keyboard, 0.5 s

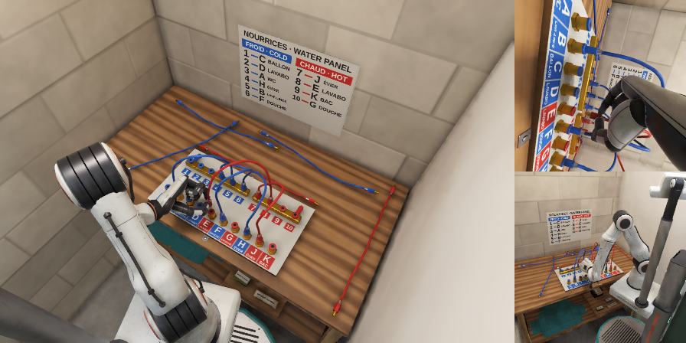R -167 1005 614, 89 45 6, -3 -6 100, 2, tips 24 50 156, 26 81 157, 9 64 89, -14 61 80, -31 59 72. Base. Camera 1124, 0 80 59, 100 0 0

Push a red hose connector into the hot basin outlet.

> d1 f8 s1 k1 x1
